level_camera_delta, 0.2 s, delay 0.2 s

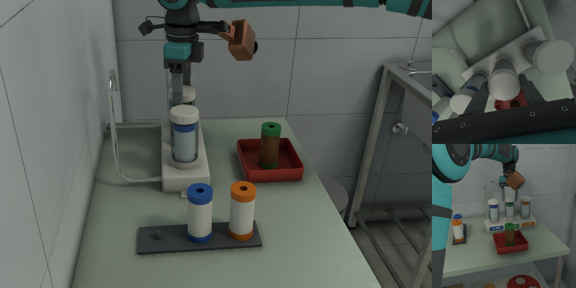R -65 371 865, 0 100 0, 18 0 98, 58. Camera 536, 1 50 87, 100 -3 0

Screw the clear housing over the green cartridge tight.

R500500499500500500515
